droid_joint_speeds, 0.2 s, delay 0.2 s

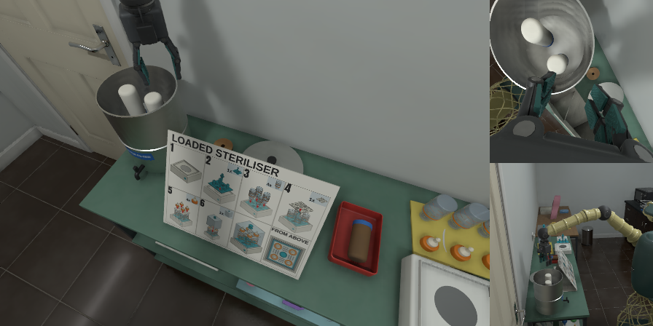R joints 134 -14 17 59 -3 -74 155, 888 89 347, -1 -1 -100, 73 -68 0, 64. Torso joints 583. Camera 537 -347 715, 49 28 -83, 49 -87 0

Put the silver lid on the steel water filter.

[-0.13, 0.24, -0.03, 0.04, -0.23, 0.12, -0.36, 0.37, 0.005]
